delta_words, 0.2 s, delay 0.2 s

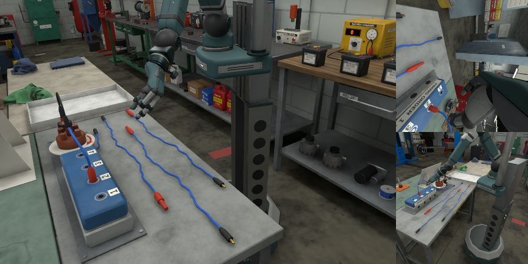R -191 316 782, -69 68 -25, 39 6 -92, 32, tips 16 14 124, 15 80 125, 7 44 74. Base. Camera 1414, -2 45 89, 100 5 0

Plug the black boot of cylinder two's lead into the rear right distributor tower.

R left 28 down 8 away 94 cw 12 tipright 8t500500500i500500500m500500500 B500500500
